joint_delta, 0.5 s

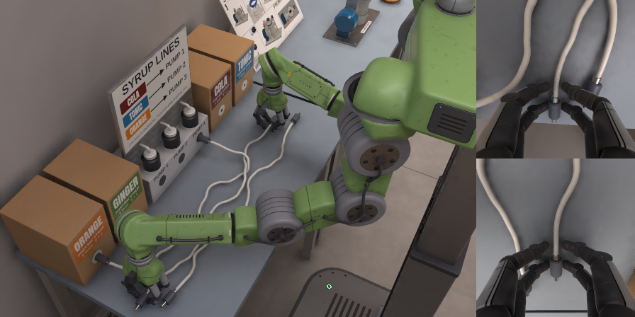R joints 4 -8 37 75 130 130 128, 474 -236 16, 0 -6 -100, 100 2 0, 17, tips 18 -16 146, 18 17 146, -18 18 147, -18 -17 147. L joints 32 0 54 39 141 111 115, 476 455 16, 0 5 -100, -100 -5 0, 15, tips 19 15 147, 18 -16 147, -18 -18 147, -18 17 147. Torso joints 790. Base. Camera -29 907 1198, 33 -59 -74, -88 -48 0

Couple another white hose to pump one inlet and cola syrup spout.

R499503497498502496504486t500507500i500493500m500499500r500500499 L499501497499500497503485t500491500i500509500m500500498r500501499 B500500500
